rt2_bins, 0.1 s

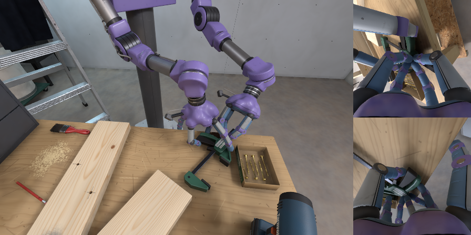R 678 -123 764, 18 12 -98, -29 96 6, 50, tips 0 -34 176, 120 1 175, 0 36 177, -117 0 177. L 738 -52 776, 15 -70 -70, -82 31 -48, 8, tips 0 17 176, 14 3 174, 5 -10 178, -9 1 173. Camera 949 -453 1281, -58 42 -70, 60 80 -1

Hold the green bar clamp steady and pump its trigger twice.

0 128 128 128 128 128 128 191 128 123 130 128 128 128 128 136 131 128 128 128 128 128 128 128 128 128 255 128 128 128 128 128 128 128 128 128 128 128 128
